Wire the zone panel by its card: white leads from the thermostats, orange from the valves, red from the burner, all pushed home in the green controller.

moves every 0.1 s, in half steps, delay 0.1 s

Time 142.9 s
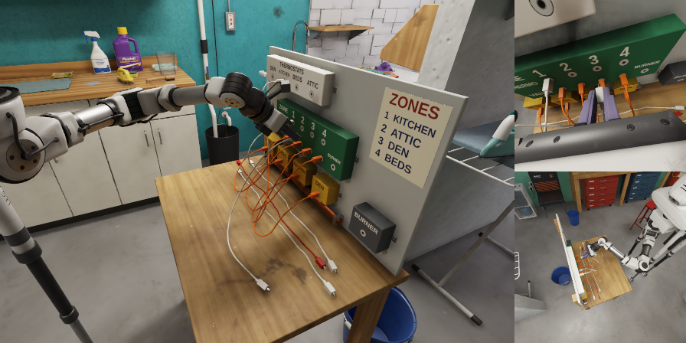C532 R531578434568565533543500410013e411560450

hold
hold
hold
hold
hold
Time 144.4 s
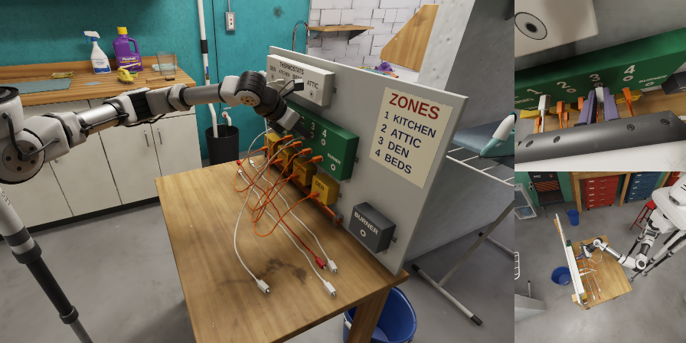C532 R537579437568566532543500410013e416559448

R524498511
R521496508
R517496507
hold
hold
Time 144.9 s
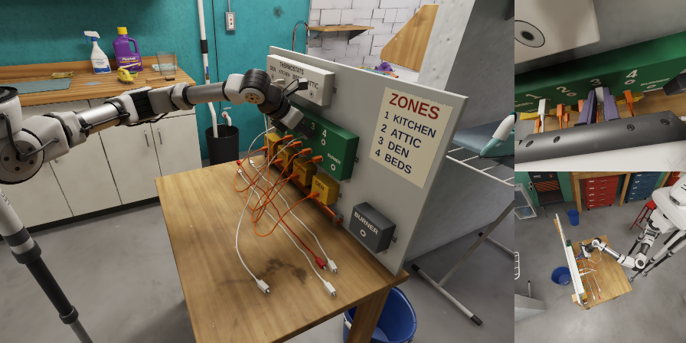C532 R539579438567567532543501410013e418559447

R507498502
R500498500
R499498498
hold
hold
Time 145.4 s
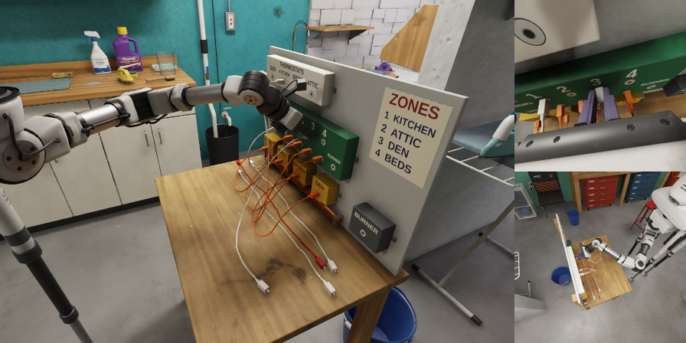C532 R539579438568565532542500409013e417559447

R499498498499500498510
R499498498499500498509
hold
hold
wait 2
R491500497
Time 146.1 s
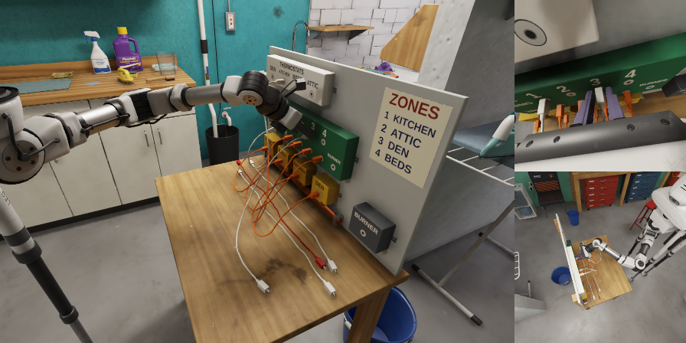C532 R539578437569565532542500409022e417560447

R476494489
R453490477500504500500
R430488465500512500500
R424498453500522500500e431508522
R435514439500532500500e436514516
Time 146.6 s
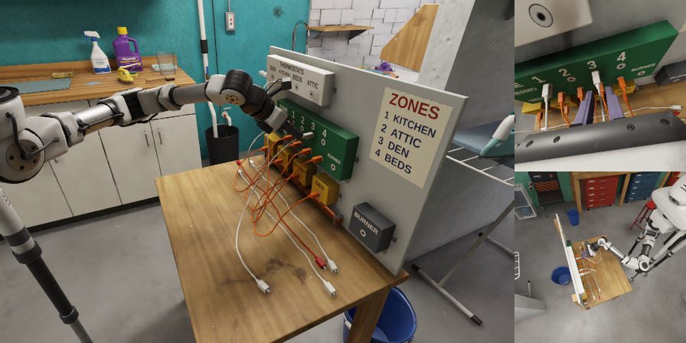C532 R526576430572564527535500406022e406560451

R450530428501536502500
R461540422499538503500
R466548418498538501500
R470548419498540501500
R472548419500540500500
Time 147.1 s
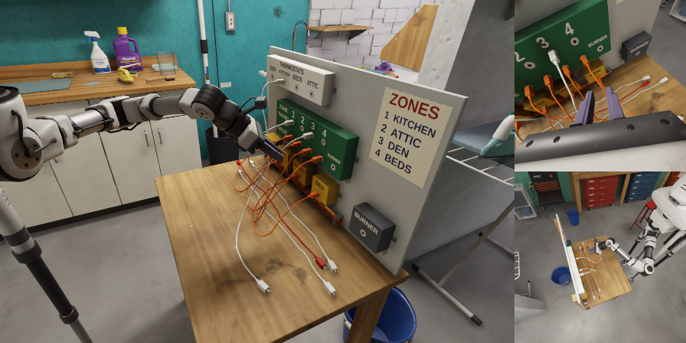C532 R516586410576564502502500400022e395568452

R474548418500538500500
R474550418500538500500
R474550418499538503500
R475550420499538503500
R475550420498538501500
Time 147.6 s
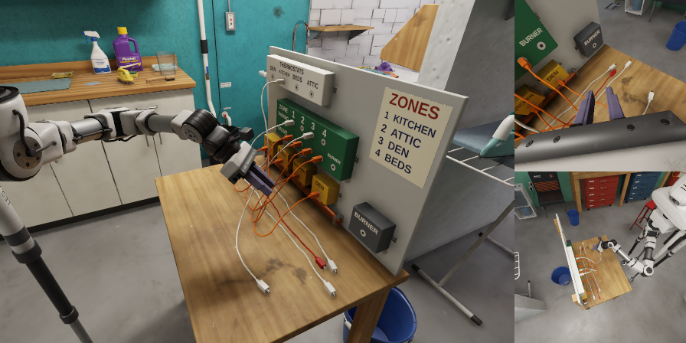C532 R509598389572565476469500405022e393576451

R475554422500538500500e503516497
R476556424500538500500
R477560426500538500500
R480564429498538501500
R482568436498538501500
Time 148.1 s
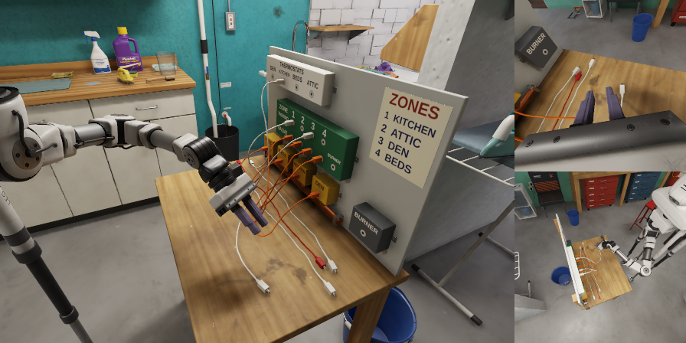C532 R503613369561564453439500421022e396581450

R486574443500538500500
R493570456500530500500
R499560471
R502540485501504502500
hold
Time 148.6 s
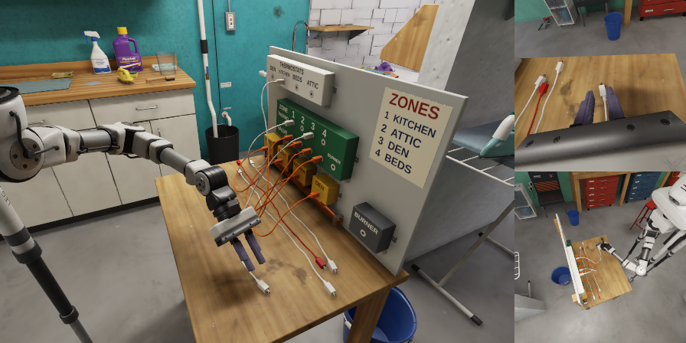C532 R502629358550564442424500435022e401586447

hold
R501500502
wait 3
R506506494
R511514488499498498500
R517530480499496498500
